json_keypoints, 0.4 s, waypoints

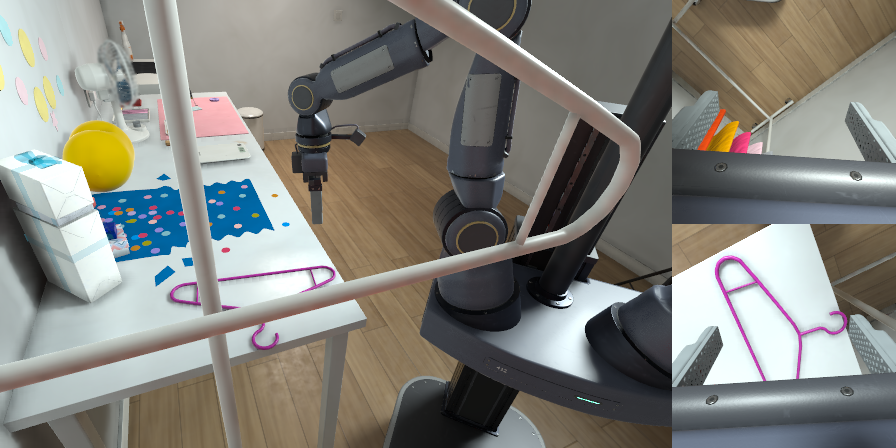R 60 -501 268, 5 11 -99, 90 42 10, 110. L 317 201 553, 0 0 -100, 0 100 0, 110. Camera 674 -239 667, -78 -28 -55, -37 92 7
{"right": {"points": [54.0, -515.2, 386.6, 1.6, -528.8, 261.4, 118.9, -474.1, 273.8]}, "left": {"points": [317.5, 201.0, 672.6, 317.4, 266.1, 552.7, 317.4, 136.1, 552.6]}}

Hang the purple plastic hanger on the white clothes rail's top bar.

{"right": {"points": [16.1, -523.1, 320.0, -38.8, -508.0, 196.0, 90.8, -509.2, 206.6]}, "left": {"points": [317.5, 201.2, 672.6, 317.4, 266.2, 552.6, 317.4, 136.2, 552.6]}}
